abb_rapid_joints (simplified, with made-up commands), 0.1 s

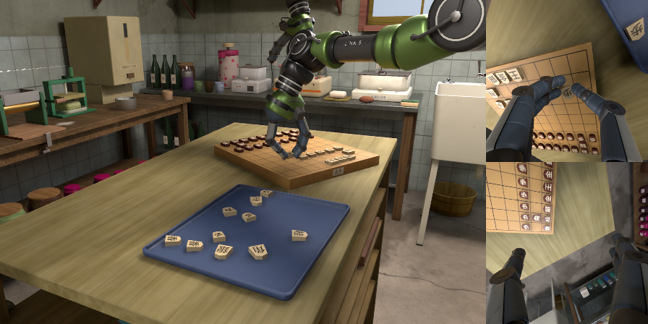R joints -1 55 31 5 -111 8, 745 -200 250, 26 0 -96, 96 -11 26, 126, tips 0 -75 146, 12 74 147, -12 74 147. L joints -15 11 75 -28 -73 -106, 548 117 73, -6 -17 -98, 61 77 -17, 12, tips 0 15 145, 12 -11 146, -12 -16 147. Torso joints 805. Base. Camera 81 911 349, 58 -75 -31, -79 -61 -1
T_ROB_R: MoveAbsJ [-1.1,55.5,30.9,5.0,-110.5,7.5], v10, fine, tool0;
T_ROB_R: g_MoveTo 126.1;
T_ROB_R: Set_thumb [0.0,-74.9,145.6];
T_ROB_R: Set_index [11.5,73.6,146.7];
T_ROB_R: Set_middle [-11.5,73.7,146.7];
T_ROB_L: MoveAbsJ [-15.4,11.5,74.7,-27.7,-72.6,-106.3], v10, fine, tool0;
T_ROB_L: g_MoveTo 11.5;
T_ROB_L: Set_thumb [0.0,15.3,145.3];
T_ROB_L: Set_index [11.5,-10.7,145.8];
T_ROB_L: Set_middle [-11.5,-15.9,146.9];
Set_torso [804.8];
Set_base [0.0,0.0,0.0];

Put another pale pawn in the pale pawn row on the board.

T_ROB_R: MoveAbsJ [-1.1,55.4,31.1,5.0,-110.6,7.5], v10, fine, tool0;
T_ROB_L: MoveAbsJ [-18.5,16.2,68.0,-26.9,-72.7,-101.7], v300, fine, tool0;
T_ROB_L: g_MoveTo 0.0;
T_ROB_L: Set_thumb [0.0,13.3,144.2];
T_ROB_L: Set_middle [-11.5,-11.4,145.4];
Set_base [0.0,-0.1,0.0];
